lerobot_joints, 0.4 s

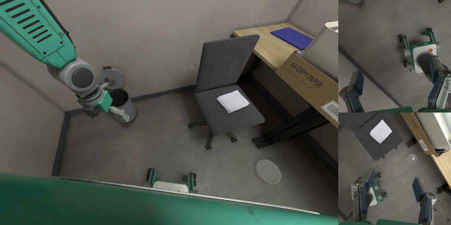R joints 165 4 -29 94 5 -57 -4, 477 -519 1243, 22 -10 -97, -44 -90 -1, 76. L joints 144 -1 5 139 -22 -5 27, 320 254 923, 0 0 -100, 0 -100 0, 116. Torso joints 342. Base. Head 7 57. Camera 111 0 1332, 54 7 -84, 11 -99 -1
{"right_j1.pos": 165.1, "right_j2.pos": 3.8, "right_j3.pos": -28.5, "right_j4.pos": 93.9, "right_j5.pos": 5.3, "right_j6.pos": -57.1, "right_j7.pos": -4.4, "right_grip.pos": 66, "left_j1.pos": 144.3, "left_j2.pos": -1.3, "left_j3.pos": 5.4, "left_j4.pos": 139.2, "left_j5.pos": -22.0, "left_j6.pos": -5.5, "left_j7.pos": 27.0, "left_grip.pos": 100, "t1.pos": 342.2, "forward.pos": 0.0, "left.pos": 0.0, "turn_left.pos": 0.0, "pan.pos": 6.5, "tilt.pos": 57.3}

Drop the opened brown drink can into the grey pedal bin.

{"right_j1.pos": 165.1, "right_j2.pos": 3.8, "right_j3.pos": -28.5, "right_j4.pos": 93.9, "right_j5.pos": 5.3, "right_j6.pos": -57.1, "right_j7.pos": -4.3, "right_grip.pos": 66, "left_j1.pos": 144.3, "left_j2.pos": -1.2, "left_j3.pos": 5.4, "left_j4.pos": 139.2, "left_j5.pos": -22.0, "left_j6.pos": -5.4, "left_j7.pos": 27.0, "left_grip.pos": 100, "t1.pos": 342.2, "forward.pos": -7.3, "left.pos": -12.5, "turn_left.pos": -0.2, "pan.pos": 6.6, "tilt.pos": 57.3}
